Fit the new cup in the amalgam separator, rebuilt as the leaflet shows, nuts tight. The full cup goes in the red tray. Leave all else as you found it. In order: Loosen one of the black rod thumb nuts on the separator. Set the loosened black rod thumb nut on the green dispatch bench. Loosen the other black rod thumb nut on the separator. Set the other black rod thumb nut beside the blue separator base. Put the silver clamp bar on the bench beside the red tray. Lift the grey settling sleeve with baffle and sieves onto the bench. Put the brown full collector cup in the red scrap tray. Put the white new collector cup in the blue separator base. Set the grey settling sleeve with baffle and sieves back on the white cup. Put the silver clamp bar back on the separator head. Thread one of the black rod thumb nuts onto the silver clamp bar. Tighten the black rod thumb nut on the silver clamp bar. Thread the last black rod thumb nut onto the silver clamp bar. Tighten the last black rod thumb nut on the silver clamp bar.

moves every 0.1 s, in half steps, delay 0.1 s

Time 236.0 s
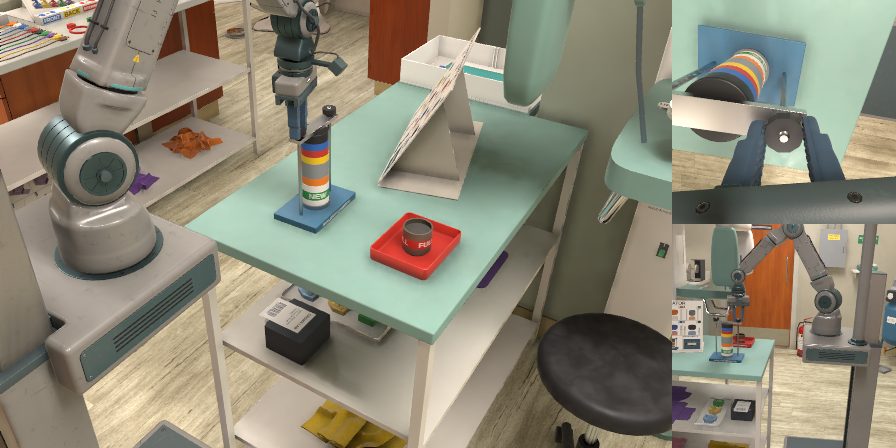C535 R484654546500600500470500405028e452536488

R502500499500538500500
R502500499500538500500
R500500500500538500500
R498500501500536500500
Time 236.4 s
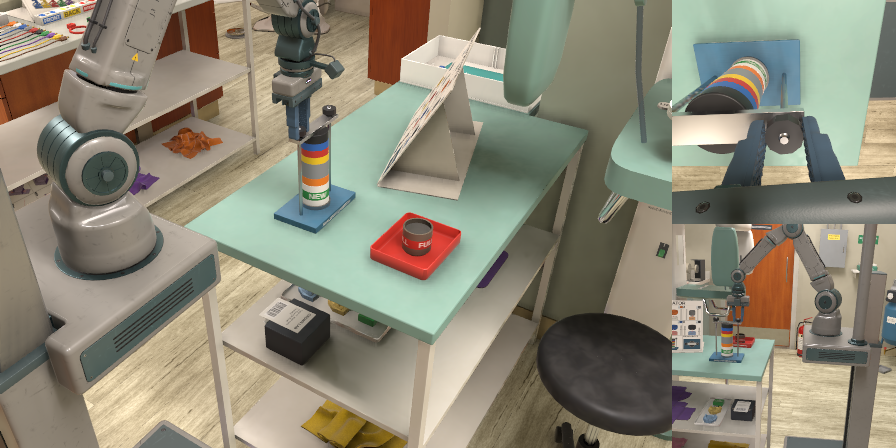C535 R485654545500600500446500416028e450536490

R500500500500522500500
hold
hold
R500500500500516500500
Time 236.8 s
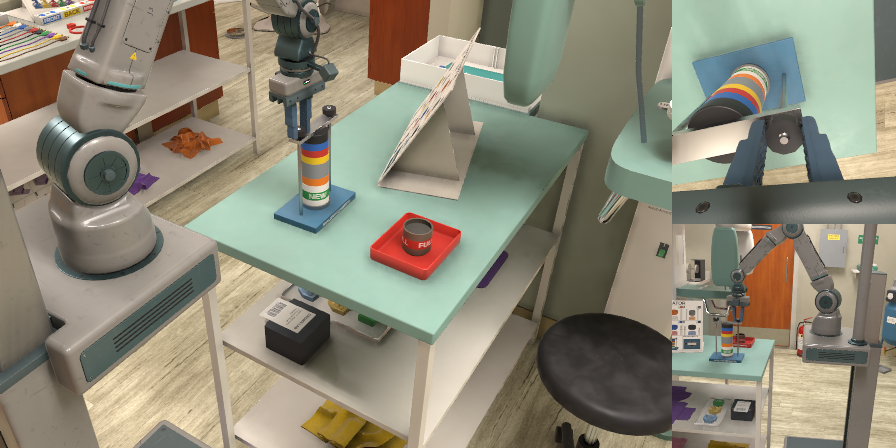C535 R485654545500600500436500423027e450536490

R500500500500530500500
R500500500500536500500
R500500500500534500500
R500500500500522500500
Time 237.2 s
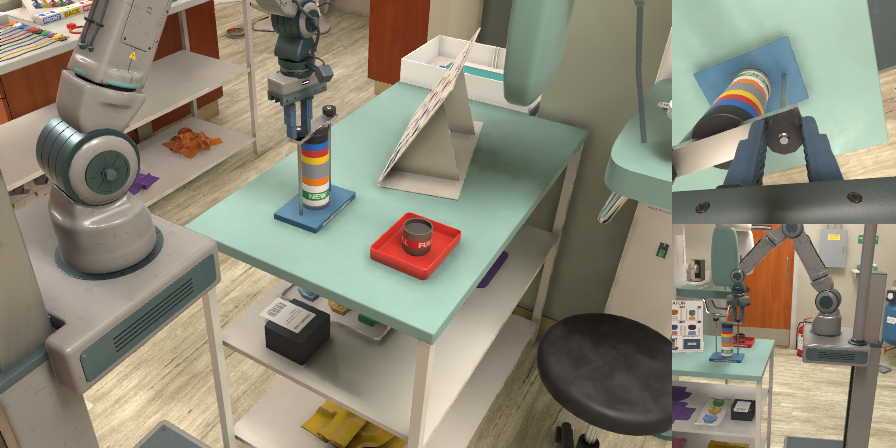C535 R485654545500600500423500436027e448536491

hold
hold
R500500500500504500517
R500498500
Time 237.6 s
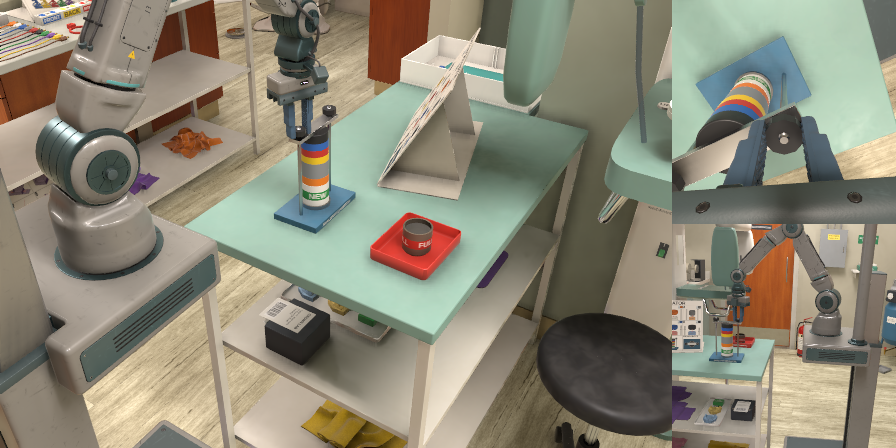C535 R485654545500600500420500440029e448536492

R500486500
R499472498500500500500
R501456493499490498500e489486474
R503448488500476500500
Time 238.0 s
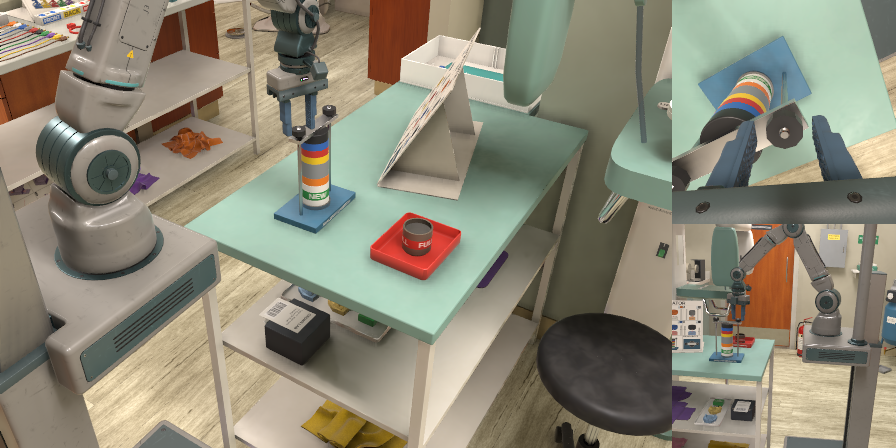C535 R485651545500600500419500441044e447534490

R509450475500452500500
R510458463500430500536
R512466458500420500500
R512470456498416501500
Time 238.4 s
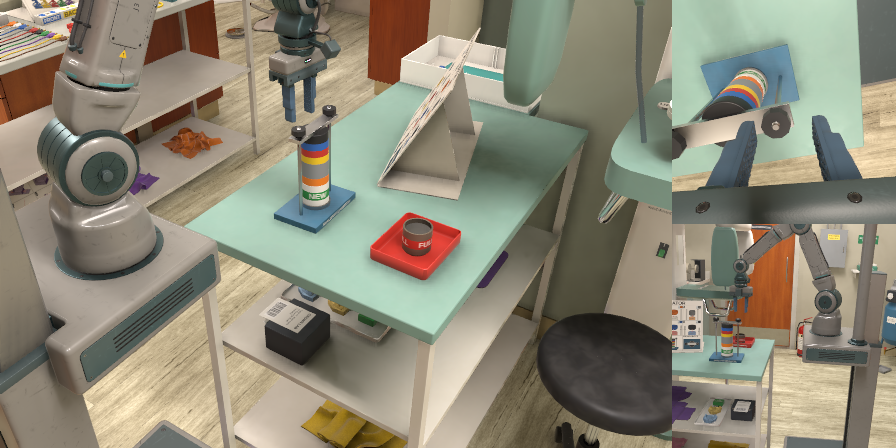C535 R486641540500600500442500418056e444531482

R512472456498414501500
R512472456500414500500
R512472456500416500500
R512472456498416501500
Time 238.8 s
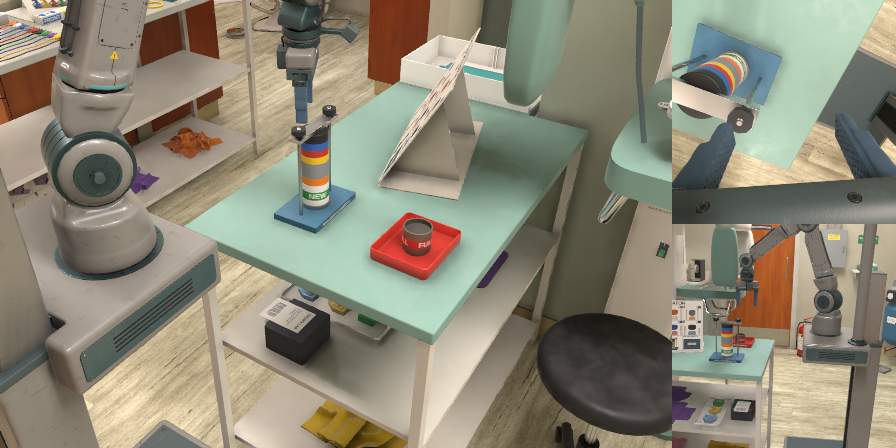C535 R489634530500600501509501400080e440527472

R511474460498420501500
R510478463500430500500
R508484473500448500500
R504490483500466500500
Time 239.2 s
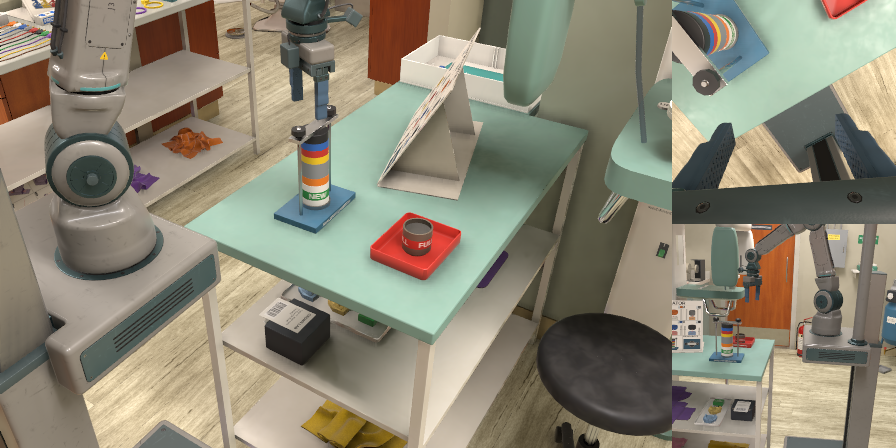C535 R491628522500600501559501419080e437525468

R501496493498484501500
R501498497
hold
hold
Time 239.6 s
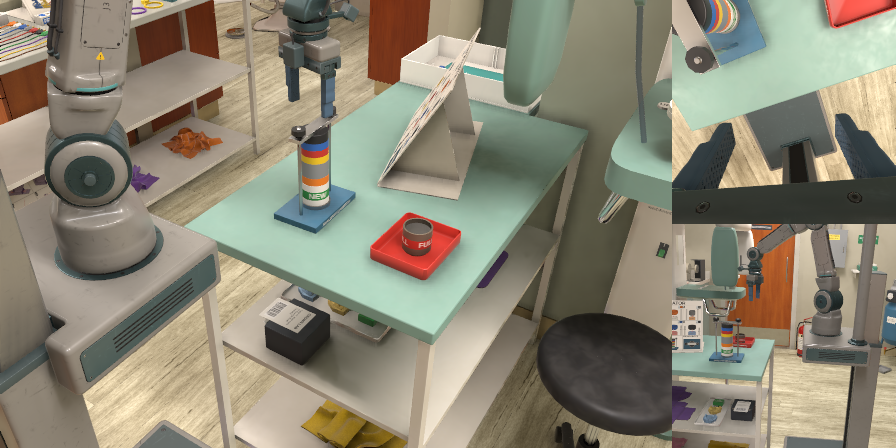C535 R492627520500600500567500426080e436525467

hold
hold
hold
hold
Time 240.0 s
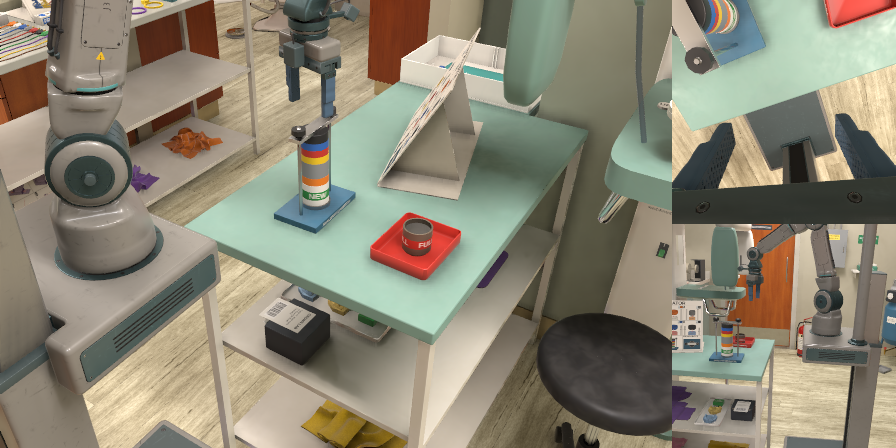C535 R492627520500600500567500426080e436525467

hold
hold
hold
hold
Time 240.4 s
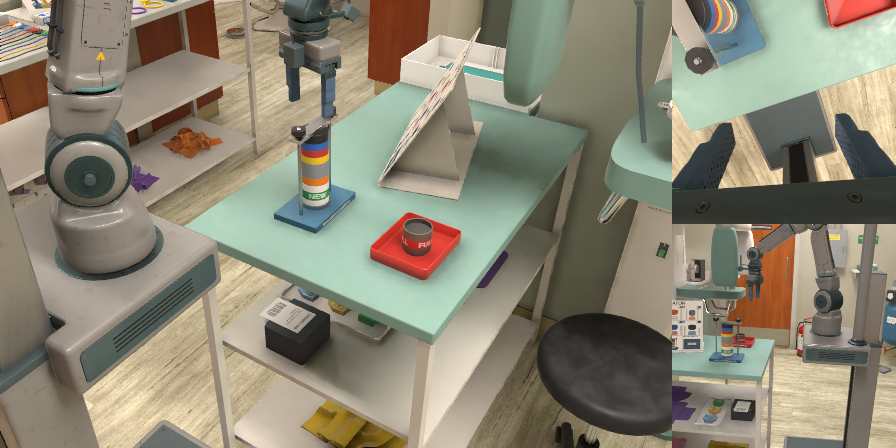C535 R492627520500600500567500426080e436525467

done
